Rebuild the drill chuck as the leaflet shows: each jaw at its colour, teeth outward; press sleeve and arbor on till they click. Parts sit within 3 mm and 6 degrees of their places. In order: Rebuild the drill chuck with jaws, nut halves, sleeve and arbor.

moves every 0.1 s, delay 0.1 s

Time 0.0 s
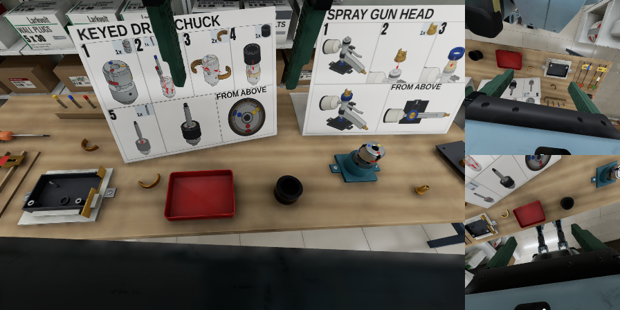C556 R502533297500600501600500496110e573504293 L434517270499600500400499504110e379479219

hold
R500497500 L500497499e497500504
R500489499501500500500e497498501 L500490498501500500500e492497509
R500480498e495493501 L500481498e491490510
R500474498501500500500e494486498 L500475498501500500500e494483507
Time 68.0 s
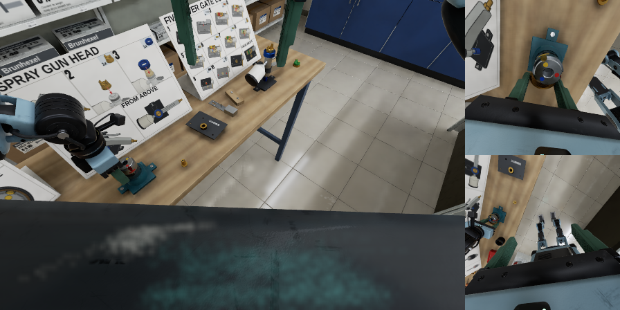C556 R502537314500600501600500496110e570516305 L424618313500600501574500432050e367527274

L505499507
L505500505
L505500506
L503500504
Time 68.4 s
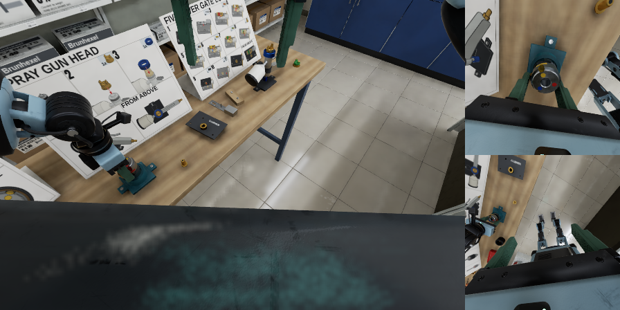C556 R502537314500600501600500496110e570516305 L426618315500600500574500432050e370525278

hold
hold
hold
L500500501500500500513
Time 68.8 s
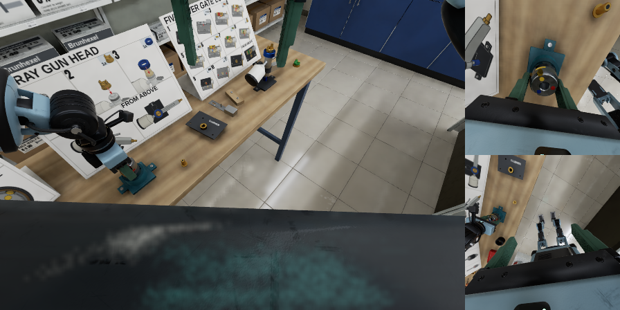C556 R502537314500600501600500496110e570516305 L427618316500600500574500432050e371525279

hold
hold
hold
L500500499
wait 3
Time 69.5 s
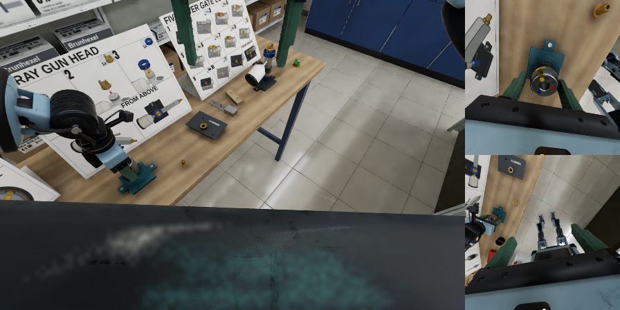C556 R502537314500600501600500496110e570516305 L427618316500600500574500432063e371525279

L500486500
L500471500
L501464500
L501464500
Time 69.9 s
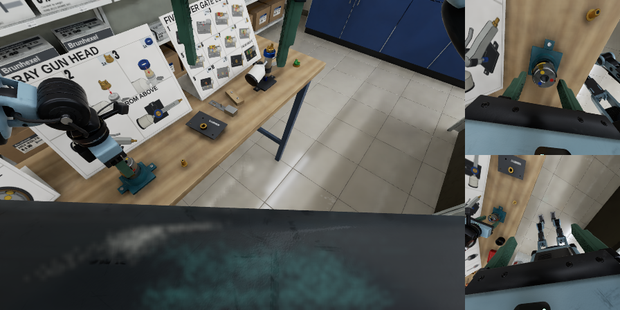C556 R502537314500600501600500496110e570516305 L427610316500600500574500432063e370523276

L500468500
L500474500e497494492
L500486500e498498496
Le499500499
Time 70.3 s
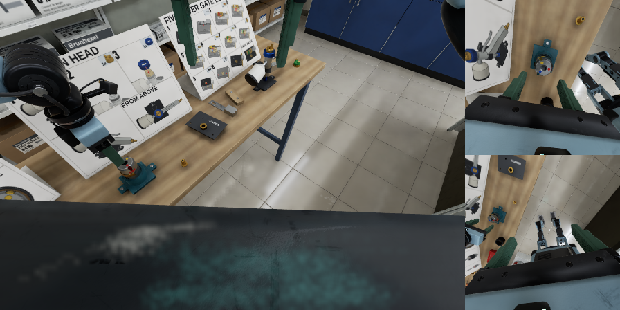C556 R502537315500600501600500496110e570516305 L427597316500600501574500432063e368519272

hold
L500499500
B500501501
L500500500 B496505506
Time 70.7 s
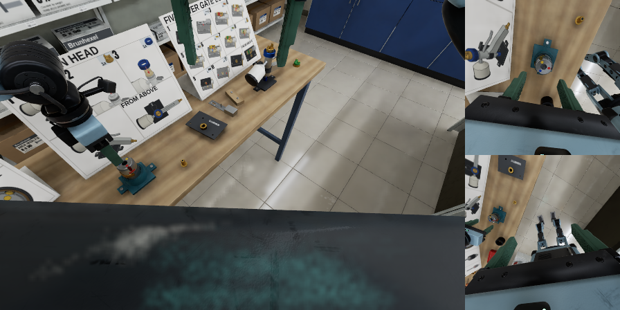C556 R502537314500600501600500496110e570516305 L427597316500600500574500432063e368518271

B489512514
B481519524
B475525531
B472529535
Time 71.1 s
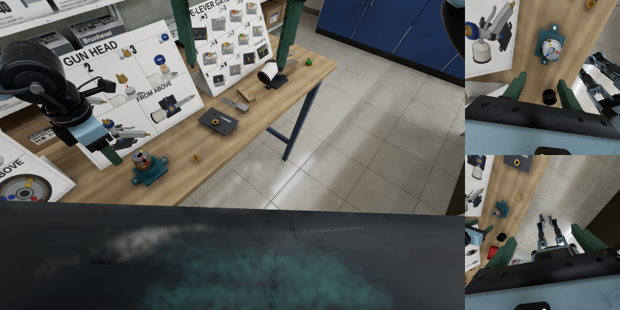C556 R502537314500600500600500496110e572516305 L426597316500600500574500432063e370518274

B472529535
B476526532
B480521527
B487514518
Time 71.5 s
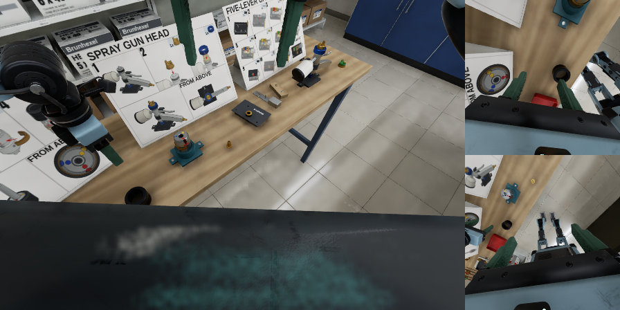C556 R502537314500600501600500496110e573516305 L427597316500600500574500432063e370518274

B494506507
hold
hold
hold
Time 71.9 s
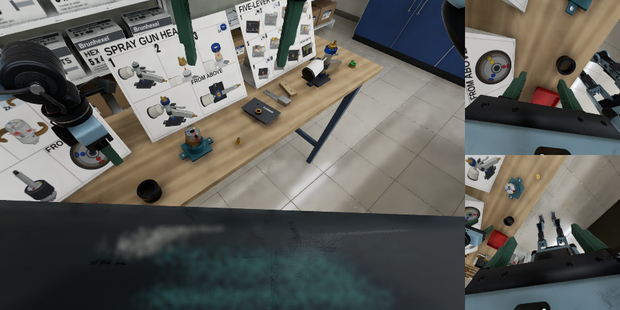C556 R502537314500600501600500496110e570516305 L427597316500600500574500432063e368518271

hold
hold
hold
hold
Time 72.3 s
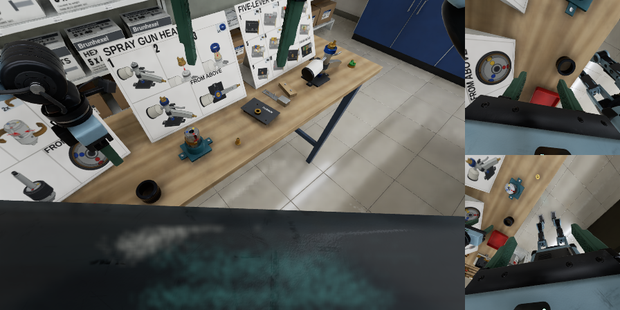C556 R502537314500600501600500496110e570516305 L427597316500600500574500432063e368518272

L488500489500487500500
L475500476500474500500
L468500468500468500500
L466500466500465500500
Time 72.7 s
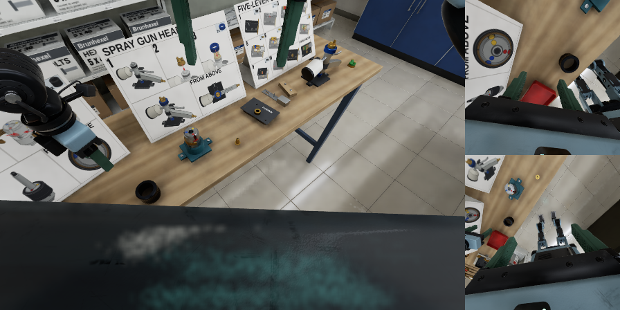C556 R502537314500600501600500496110e570516305 L419597309500600501588500453063e363521264

L467501467499464500500
L467501467499464500503
L466501467499464500500e496568444
L465501467499464500500e507560450
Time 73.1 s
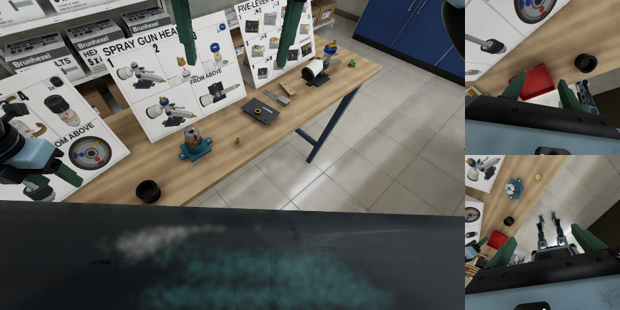C556 R502537314500600501600500496110e570516305 L405597295501600501600499507066e354544239

L464501468498463501500e510544452
L463501470499463501500e512524454
L461500471499464501500e511507453
L460500472499464501500e510498455
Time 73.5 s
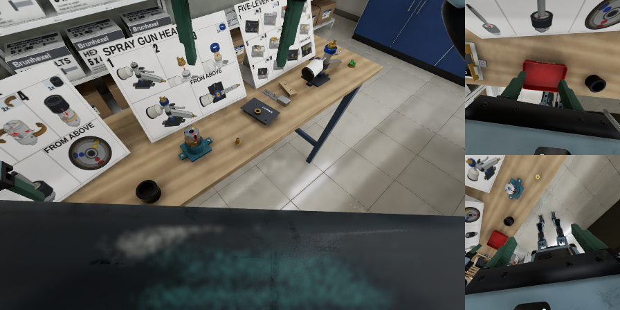C556 R502537314500600501600500496110e570516305 L389597282501600501581499559066e358565217

L460500474499464501500e512497460
L459500475499464501500e512496466
L458499477499464501500e512500472
L458500477499463501500e512505478
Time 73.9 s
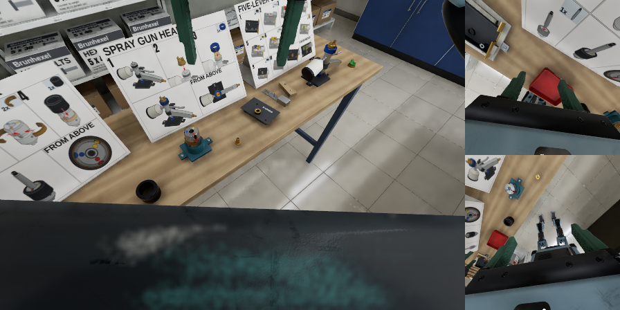C556 R502537315500600501600500496110e570517305 L371597271501600501537499593066e363565199

L458501477499463500500e511506484
L458499479500464500500
L457501478499464501500
L458500478499464501500
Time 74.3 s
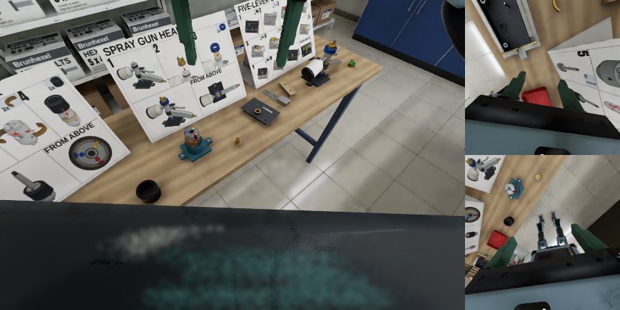C556 R502537314500600501600500496110e570516305 L352597261501600501482500598066e368567191

L458500478499464501500
L458501479499464501500e500493496
L459502482499464501500e498486495
L460503486500464501500
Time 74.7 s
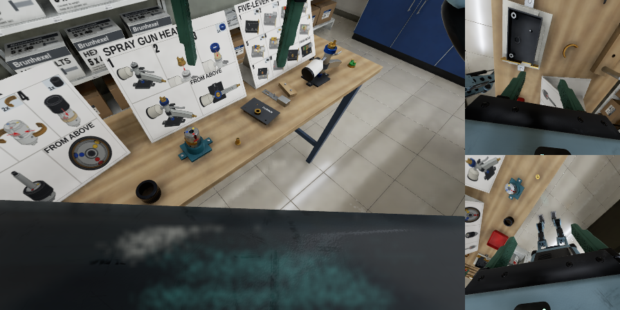C556 R502537314500600501600500496110e570516305 L333597252501600500432500573066e369567188

L464508499500465501500
L467514511499465501500
L472521520499464501500
L479526522499466501500
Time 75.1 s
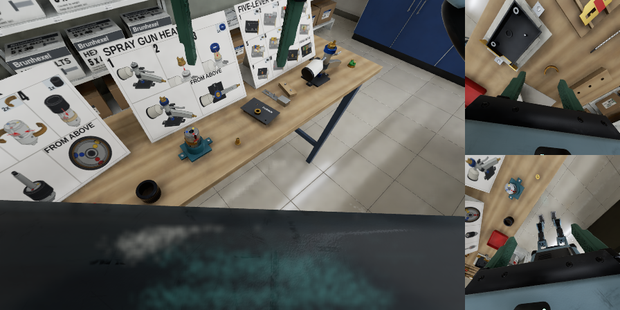C556 R502537314500600501600500496110e570516305 L318602252501600500404501527066e366565193

L487526516499475501500
L494523508500483501500
L499514503
L500505501500498501500
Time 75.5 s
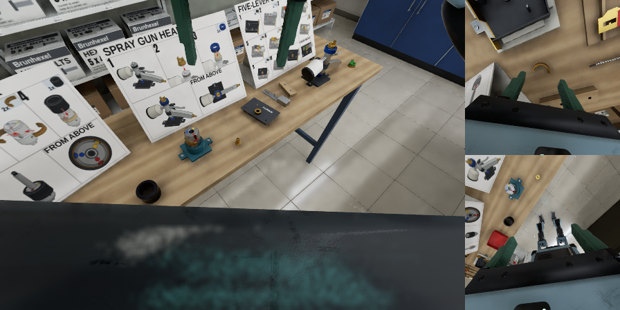C556 R502537314500600501600500496110e570516305 L313613258501600500400501492066e363567200

hold
hold
hold
hold
L501513500
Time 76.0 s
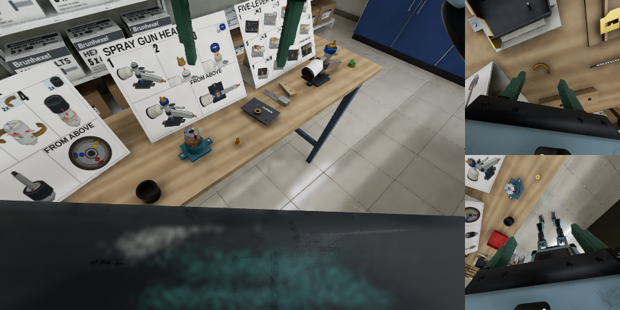C556 R502537314500600501600500496110e570516305 L313613258500600500400500491066e363567200

L501526501501500500500
L500531501
L500529501
L501524501
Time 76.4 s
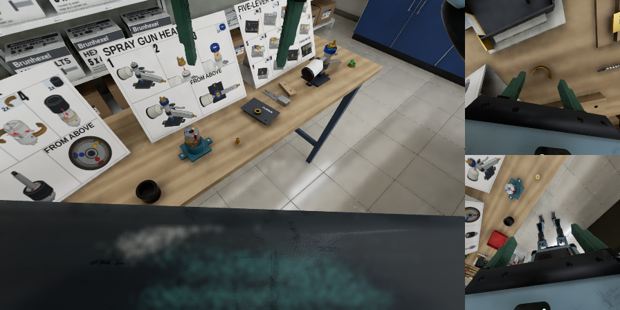C556 R502537314500600501600500496110e570516305 L313622259500600500400500491066e364570200

L500519500
L500511499
hold
L500500500
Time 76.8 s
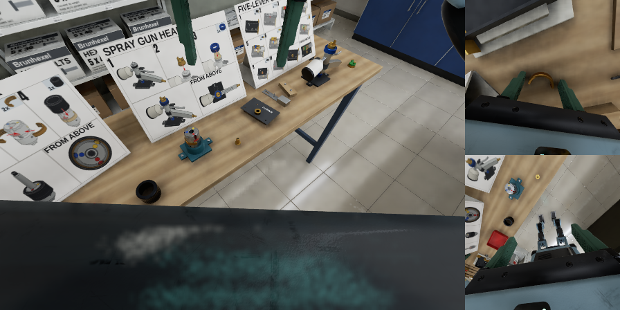C556 R502537314500600501600500496110e570516305 L313630259500600501400500491066e365572201

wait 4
L500500500500500500460
L500500500500500500460
L500500500500500500460
L500500500500500500460
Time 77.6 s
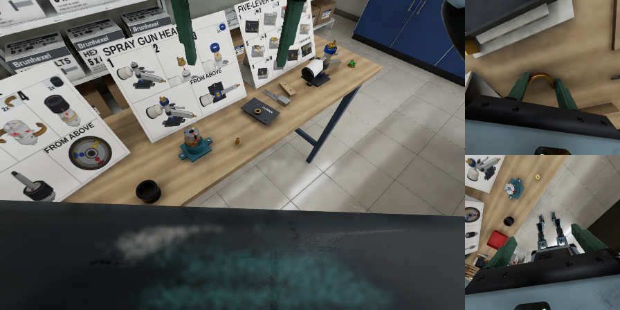C556 R502537314500600501600500496110e570516305 L313631259500600501400500491050e365572201

L500500500500500500490
L500500500500500500490
L500500500500500500490
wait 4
L500488500
L502475498
L510470489
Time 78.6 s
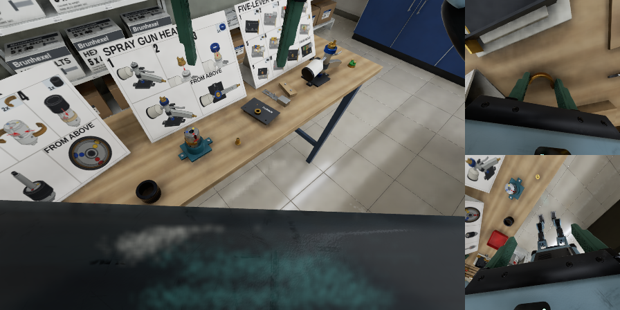C556 R502537314500600501600500496110e570516305 L313627259500600501400500491050e365571201

L518470479
L524464476
L526458480
L521452495
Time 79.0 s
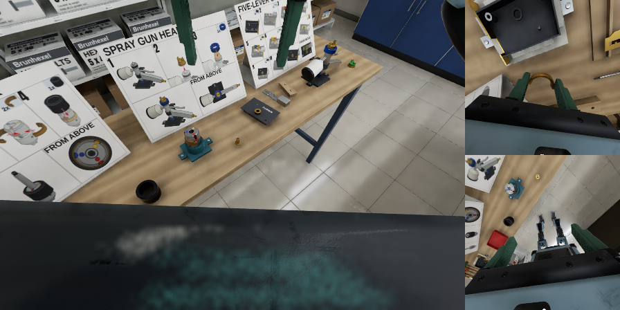C556 R502537314500600501600500496110e570516305 L322612250499600501400499491050e368570191

L514450511
L504456526
L496465534
L494474531
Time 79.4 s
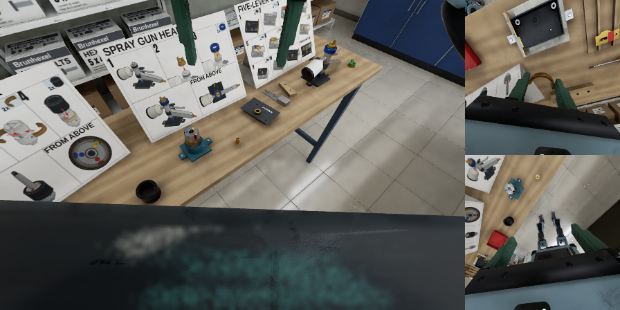C556 R502537314500600501600500496110e570516305 L326592256500600500400500491050e366565193

L496483523
L498491512
hold
hold
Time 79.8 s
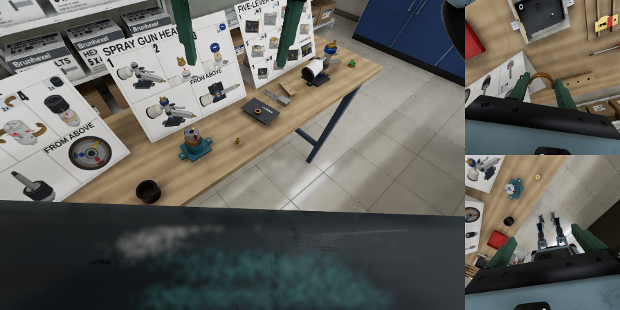C556 R502537314500600501600500496110e570516305 L325585264500600500400500491050e360560203

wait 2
B501503502
B502509506
B504516511
B506523515
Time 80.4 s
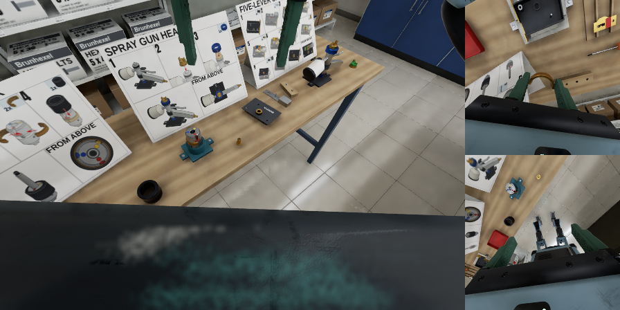C556 R502537314500600501600500496110e569516305 L324585264499600500400499491050e359560203

B507528518
B507530520
B507532522
B507533522
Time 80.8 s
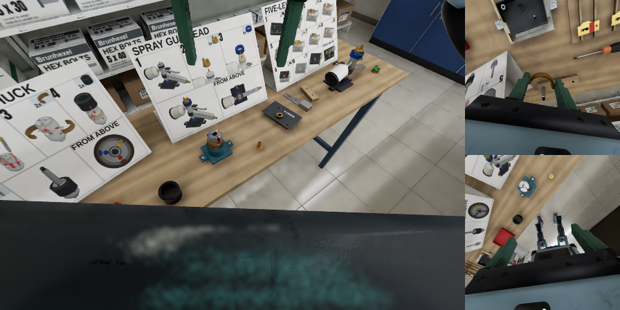C556 R502537314500600501600500496110e570516305 L325586264500600500400500491050e360560202

B508533522
B507531520
B506528518
B506523515
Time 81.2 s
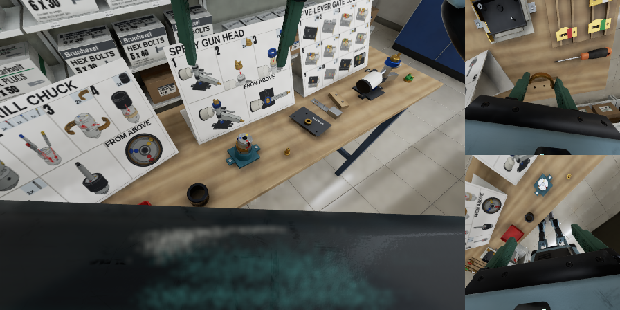C556 R502537314500600501600500496110e570516304 L325586264500600500400500491050e361560202

B505518512
B503511508
B501505503
hold
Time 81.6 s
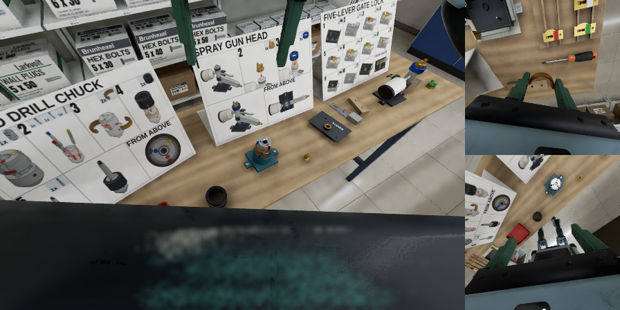C556 R502537314500600501600500496110e570516304 L325586264500600500400500491050e361560202

hold
hold
hold
hold
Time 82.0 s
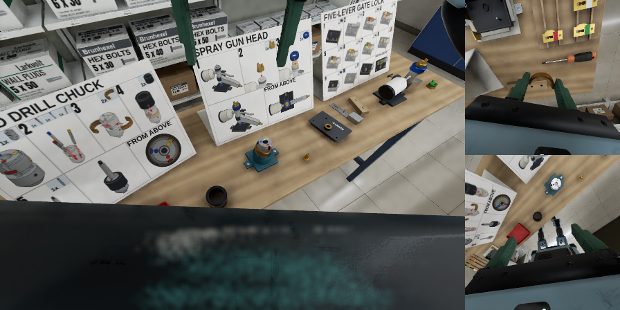C556 R502537314500600501600500496110e570516305 L325585264500600500400500491050e360560203

hold
hold
hold
B500496504
B501490510
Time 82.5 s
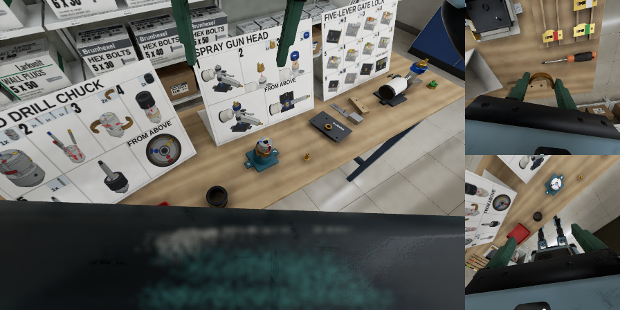C556 R502537314500600501600500496110e570516305 L325585264500600500400500491050e360560203

B502482517
B503475524
B504471528
B504469530
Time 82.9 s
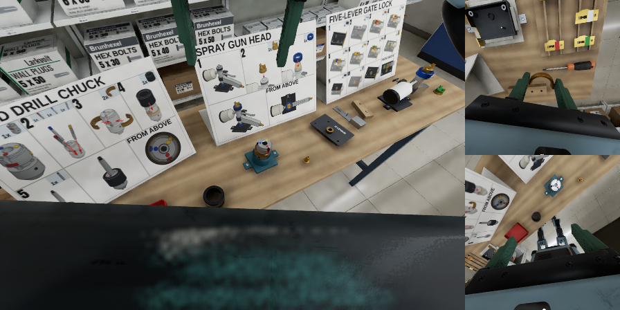C556 R502537314500600501600500496110e570516305 L325586264500600500400500491050e361560203

B503469530
B503472528
B503476524
B502482518
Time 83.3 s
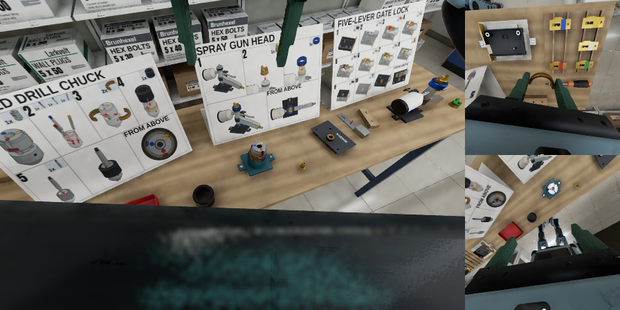C556 R502537314500600501600500496110e569516305 L324585264500600501400500491050e360560203

B501489511
hold
hold
hold
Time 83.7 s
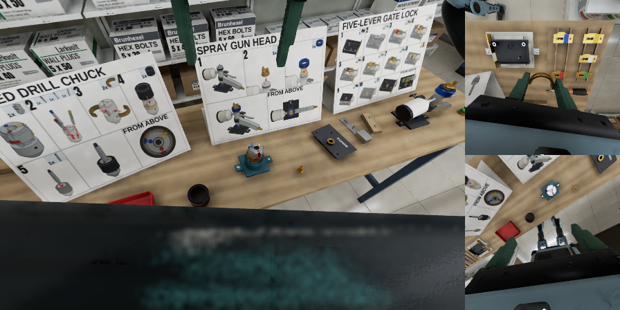C556 R502537314500600501600500496110e569516305 L324585264499600501400500491050e360560202

hold
hold
hold
hold
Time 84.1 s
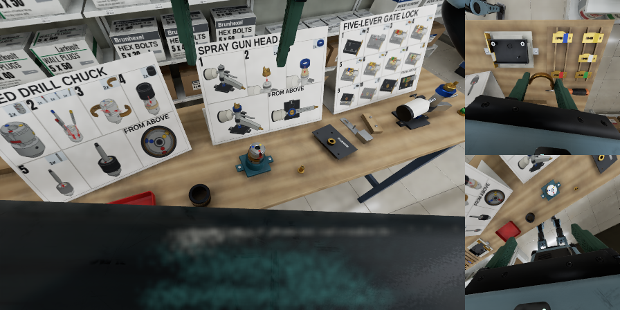C556 R502537314500600501600500496110e570516305 L325585264500600500400500491050e360560203

hold
B499500498
B494502490
B486505477
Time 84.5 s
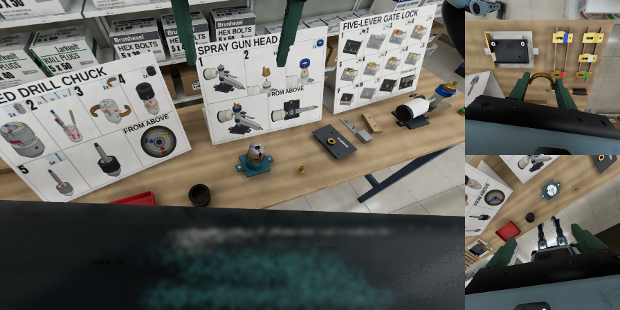C556 R502537314500600501600500496110e570516305 L325586264500600500400500491050e360560202

B478508462
B470511450
B464514440
B461516434
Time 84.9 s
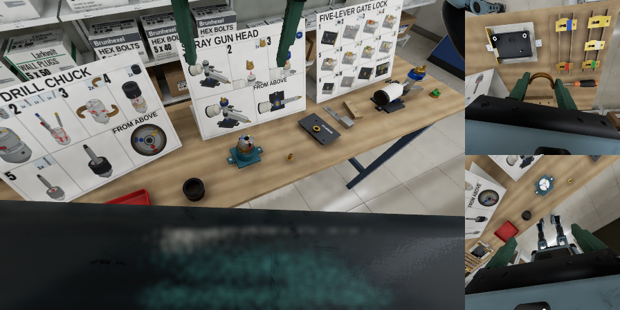C556 R502537314500600500600500496110e570516304 L325585264500600500400500491050e360560202

B459517429
B459517428
B460517431
B463515437
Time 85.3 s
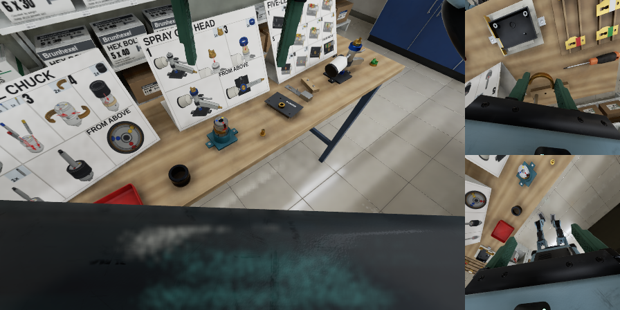C556 R502537314500600501600500496110e570516305 L325585264500600500400500491050e360560203

B469512446
B475510457
B482507469
B491503483
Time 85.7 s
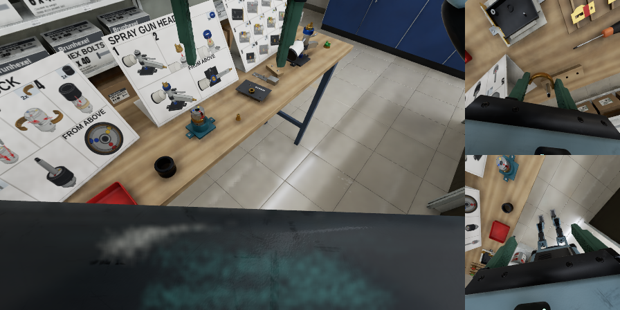C556 R502537314500600501600500496110e570516305 L325585264500600500400500491050e360560203

hold
hold
hold
hold
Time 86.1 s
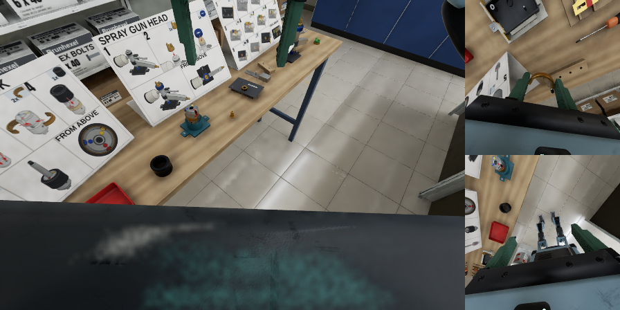C556 R502537314500600501600500496110e570516305 L325585264500600500400500491050e360560202

hold
hold
hold
hold
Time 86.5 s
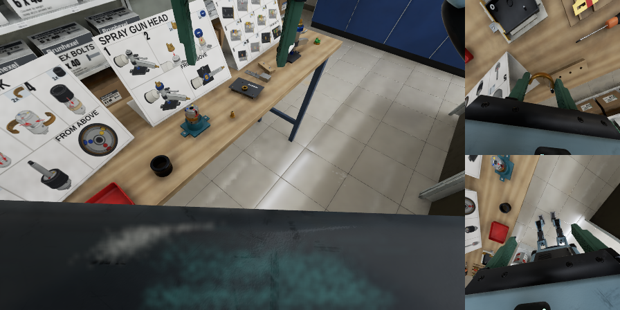C556 R502537314500600501600500496110e570516305 L325585264500600501400500491050e360560203

B502498502
B507493506
B514486512
B520479518
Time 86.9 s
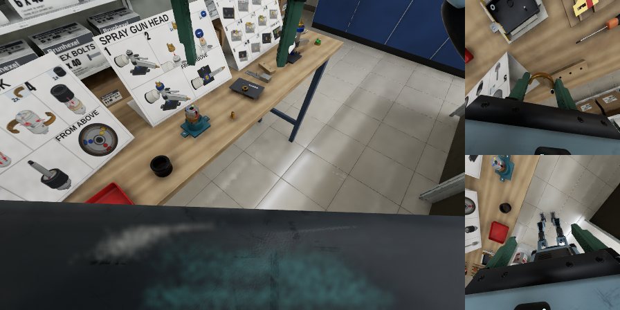C556 R502537314500600501600500496110e571516305 L325586265500600501400500491050e361560203

B526473523
B529470526
B530469527
B529470527
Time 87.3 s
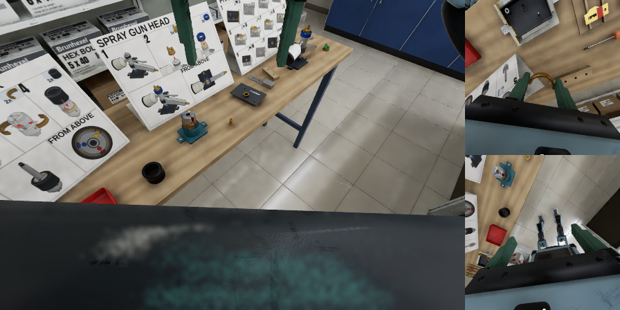C556 R502537314500600501600500496110e570516305 L325585264500600501400500491050e360560203

B527473524
B523478520
B516483515
B509490509
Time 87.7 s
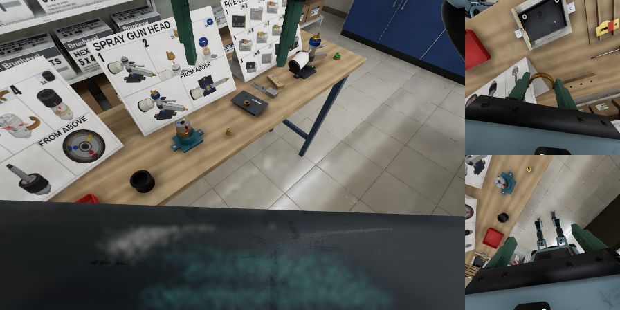C556 R502537314500600500600500496110e569516304 L324585264500600500400500491050e360560202

hold
hold
hold
hold
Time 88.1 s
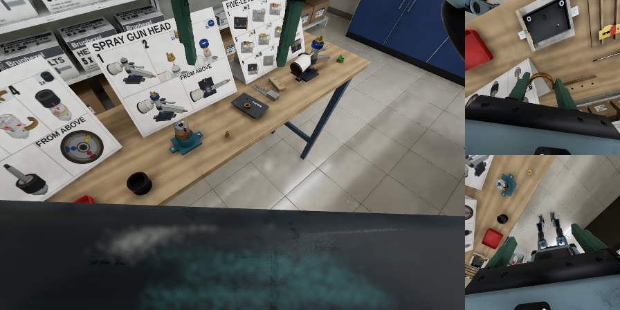C556 R502537314500600501600500496110e570516305 L325585264500600500400500491050e360560203

hold
hold
hold
hold
